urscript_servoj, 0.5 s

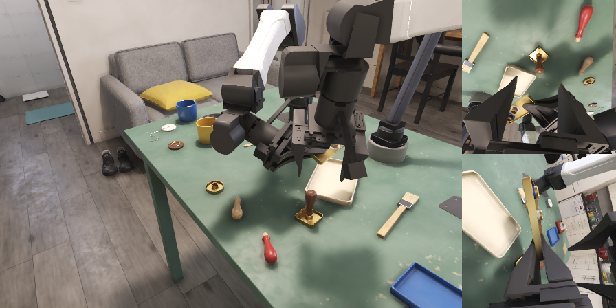R joints 31 34 88 59 22 17, 287 28 120, -48 79 -38, 7 47 88, 8. L joints 30 16 81 81 73 -100, 367 113 140, -12 -27 -96, 77 -63 8, 72. Camera 713 426 450, -40 -76 -51, -87 49 -5
servoj([0.5452, 0.5922, 1.5295, 1.0318, 0.3907, 0.2956]) # right
rq_move(226) # right
servoj([0.5259, 0.2818, 1.4061, 1.4180, 1.2780, -1.7372]) # left
rq_move(11) # left

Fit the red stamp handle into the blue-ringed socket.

servoj([0.4773, 0.6516, 1.3674, 1.2061, 0.4718, 0.5179]) # right
rq_move(243) # right
servoj([0.4492, 0.6812, 1.0584, 1.3887, 1.3322, -1.6093]) # left
rq_move(79) # left
